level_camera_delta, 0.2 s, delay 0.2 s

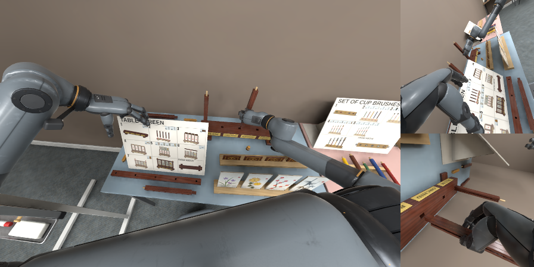R 249 524 491, 12 46 88, -99 1 13, 15, tips 17 30 123, 25 63 124, 6 62 125, -14 42 56. L -243 360 279, 0 100 0, -87 0 -49, 96, tips 17 13 122, 29 -106 123, 6 -107 125, -13 -40 67. Base. Head -12 55. Camera 720, 0 82 57, 100 0 0

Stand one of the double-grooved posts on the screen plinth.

R494514506507491498485t504533485i499484494m500482491r500500501 L500500500t500500500r500500500 B500500500
